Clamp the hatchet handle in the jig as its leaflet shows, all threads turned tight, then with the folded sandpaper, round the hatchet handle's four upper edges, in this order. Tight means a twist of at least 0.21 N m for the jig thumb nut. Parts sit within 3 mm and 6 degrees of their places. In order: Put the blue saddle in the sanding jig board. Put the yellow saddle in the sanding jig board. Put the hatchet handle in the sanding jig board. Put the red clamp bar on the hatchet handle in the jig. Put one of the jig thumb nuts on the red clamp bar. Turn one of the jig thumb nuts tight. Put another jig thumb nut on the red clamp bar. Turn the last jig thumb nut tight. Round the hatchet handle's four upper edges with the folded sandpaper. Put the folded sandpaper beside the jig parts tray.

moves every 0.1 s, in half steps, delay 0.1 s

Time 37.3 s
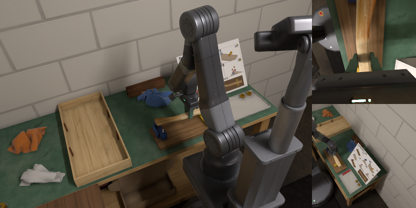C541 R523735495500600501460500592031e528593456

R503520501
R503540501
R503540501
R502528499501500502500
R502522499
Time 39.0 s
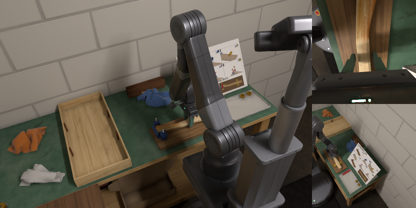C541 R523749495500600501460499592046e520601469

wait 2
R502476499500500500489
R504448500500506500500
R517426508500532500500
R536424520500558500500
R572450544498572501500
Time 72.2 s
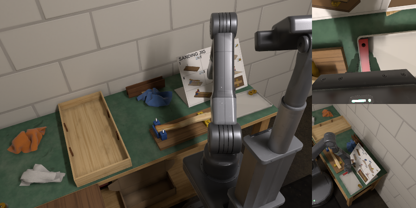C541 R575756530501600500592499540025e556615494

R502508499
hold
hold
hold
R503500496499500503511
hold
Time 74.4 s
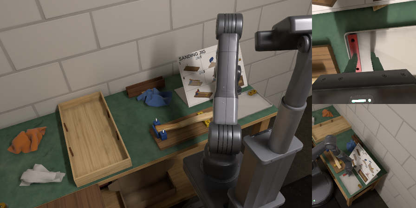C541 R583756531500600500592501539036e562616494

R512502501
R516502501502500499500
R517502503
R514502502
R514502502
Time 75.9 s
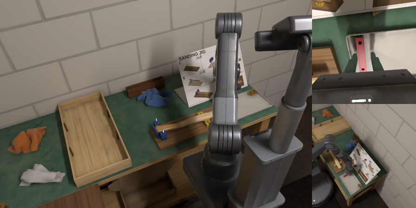C541 R582754532500600500592500539036e560614493

hold
hold
R497510499
R493520499
R496522500
R502518499
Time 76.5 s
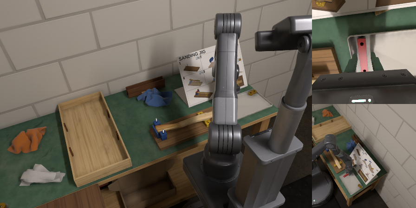C541 R581757532500600500592500539036e560617495

R504510498
hold
hold
R502500499500500500465
hold
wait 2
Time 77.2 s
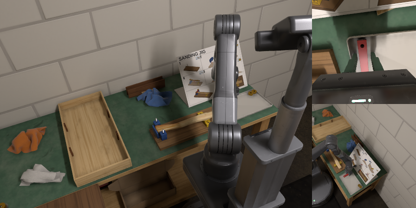C541 R581758532500600500592500539034e560617496

hold
hold
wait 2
R501476497
R501450497
R498420496
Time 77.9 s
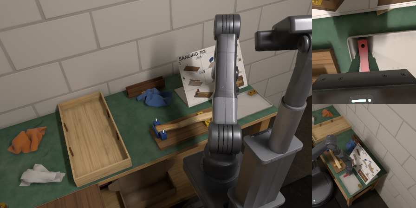C541 R581755532500600500592500539021e560614492

R488406493
R450422475
R411452456
R388476447
R383488445
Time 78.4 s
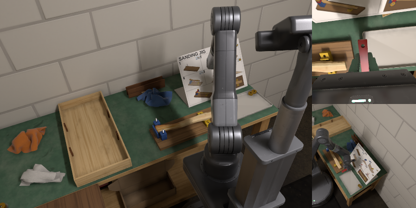C541 R567736526501600501592499539021e548600475

R383494445
R383496445
R382496443
R382494443
R382494443
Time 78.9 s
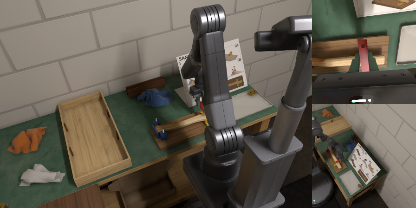C541 R534735510501600501592499539021e532595463

R383494445
R393496451
R409496457
R432498468
R454498478
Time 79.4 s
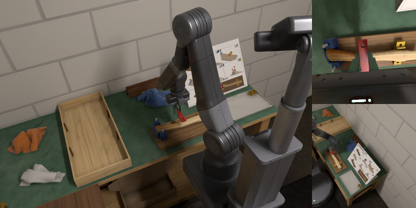C541 R506733497501600501592499539021e520594453

R478498491
hold
R502500499
hold
R499500498
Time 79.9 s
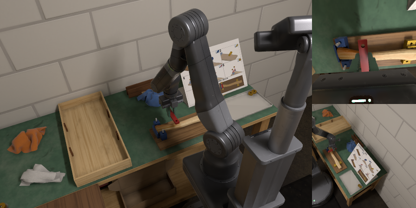C541 R501733495500600500592500539021e519594452

R482500491
R460502481500498500500
R442502475
R434502472
R444510476
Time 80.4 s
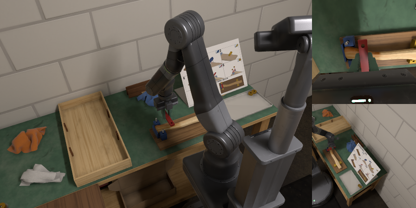C541 R491733491501600500592499540021e513595449

R463518482499498503500
R483518492
R496518497
R502522499
R502526499
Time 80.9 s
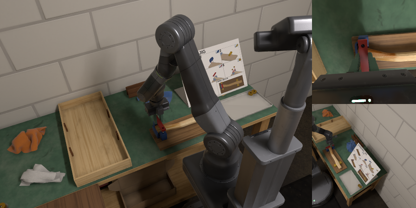C541 R484738488500600500591500540021e507598451

R502526499
R503524501
R502516499
hold
hold
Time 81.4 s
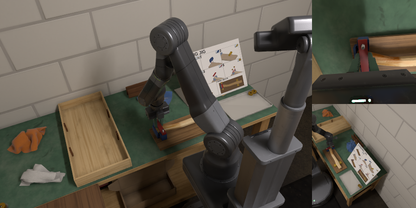C541 R484744488500600500591500541021e503601453

R502500499500500500513
hold
hold
hold
hold
hold
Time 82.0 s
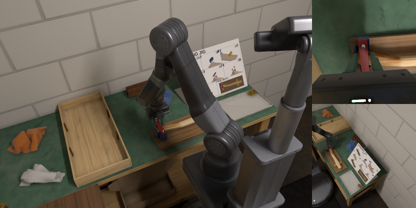C541 R484744488500600500591500541034e503601453

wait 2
R503476501500500500512
R507454501500496500500
R523452502500478500500
R538464506500458500500
R548478508500442500500
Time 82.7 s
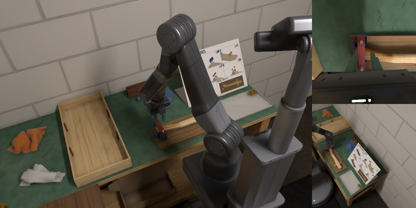C541 R488735488500600500584500555046e511596449

R555488509500434500500
R560496509500432500500
R562502510500430500500
R562510510502430499500
R565516511502432499500
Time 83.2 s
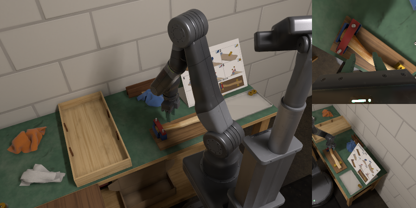C541 R504734491500600500534500594046e519593451

R565516511500432500500
R562516510500430500500
R558518510502430499500
R553524508502436499500
R538536506502456499500
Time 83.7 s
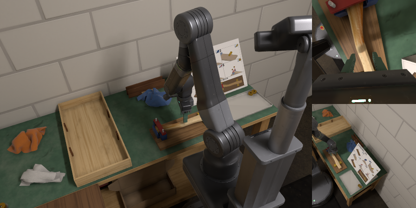C541 R520740494499600500471500596046e524595459

R524544504500476500500
R512540501499490498500
R504528500
R502514499
hold
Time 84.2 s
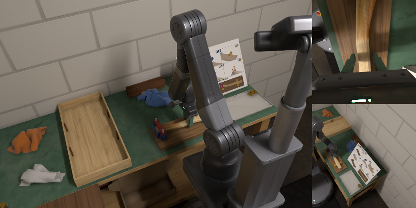C541 R522748495500600500461500592046e520601469

hold
hold
R502500499501500502460
R502500499501500502460
R504500498500500500460
hold
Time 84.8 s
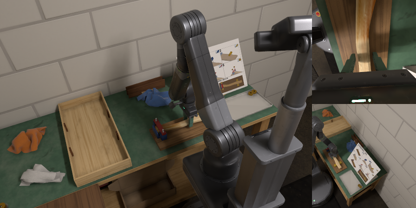C541 R523748495500600500461500592031e520601469

R502500499500500500490
R502500499500500500490
R502500499500500500490
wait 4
R504500500
R505500502
hold
hold
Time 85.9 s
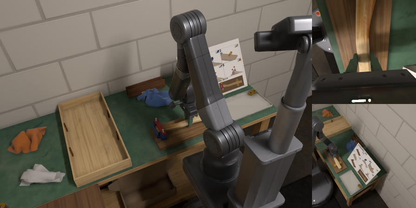C541 R523748495500600500461500592031e520601469

hold
R502500499500500500515
hold
hold
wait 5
R504474498
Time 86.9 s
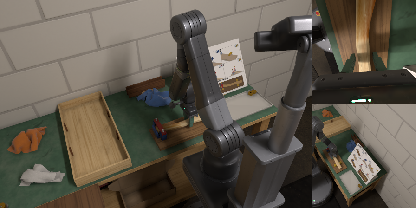C541 R523748495500600500461500592046e520601469

R508448503500504500500
R535440519500520500500
R567450539500536500500
R597472560500544500500
R616494571500546500500
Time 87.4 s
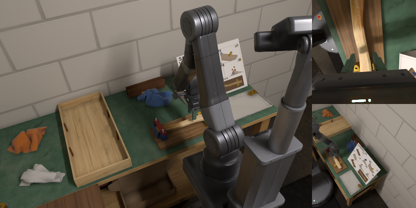C541 R533736501500600500478500598046e534594462

R623504577500546500500
R624504576500546500500
R624504576499546498500
R624504576501546497500
R624504576501546497500
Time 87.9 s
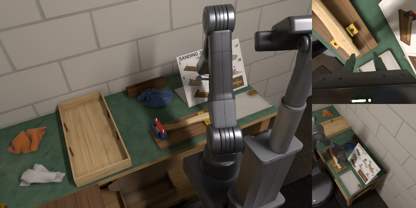C541 R565737522499600500522501598046e552601476

R624506574501544497500
R624512574500544500500
R624518574500546500500
R625526573501546497500
R622532571501546497500
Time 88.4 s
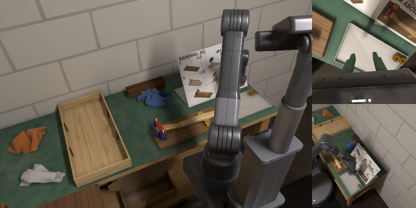C541 R598739542499600500560501580046e570614490

R613534566502542499500
R598534558502536499500
R573526543500528500500
R549518528500520500500
R526508512
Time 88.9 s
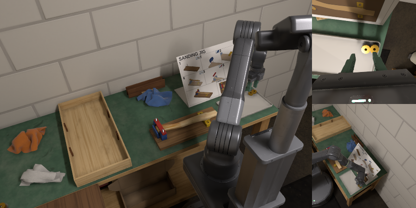C541 R624747557499600499583501555046e584630500

R508502503
hold
hold
hold
hold
